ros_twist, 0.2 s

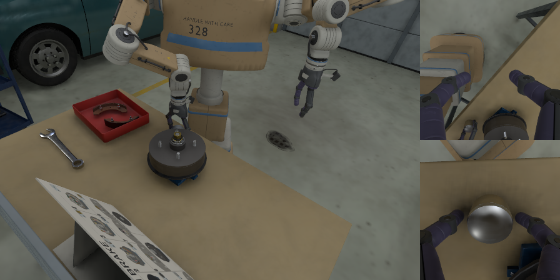R 222 -116 22, 0 -1 -100, 63 78 -1, 67, tips 0 -42 146, 0 41 146. L 311 312 256, 1 0 -100, 100 8 1, 50, tips 0 33 146, 0 -33 147. Base. Camera 1095 12 744, -76 1 -65, -6 99 8

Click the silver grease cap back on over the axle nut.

right_twist: {linear: {x: 0.000, y: 0.000, z: 0.000}, angular: {x: 0.00, y: 0.00, z: 0.00}}
right_gripper: {position: 0.065}
right_thumb: {thumb_x: 0.000, thumb_y: 0.014, thumb_z: 0.000}
right_index: {index_x: 0.000, index_y: -0.012, index_z: 0.000}
left_twist: {linear: {x: 0.000, y: 0.000, z: 0.000}, angular: {x: 0.00, y: 0.00, z: 0.00}}
left_gripper: {position: 0.050}
left_thumb: {thumb_x: 0.000, thumb_y: 0.000, thumb_z: 0.000}
left_index: {index_x: 0.000, index_y: 0.000, index_z: 0.000}
cmd_vel: {linear: {x: 0.000, y: 0.000}, angular: {z: 0.00}}
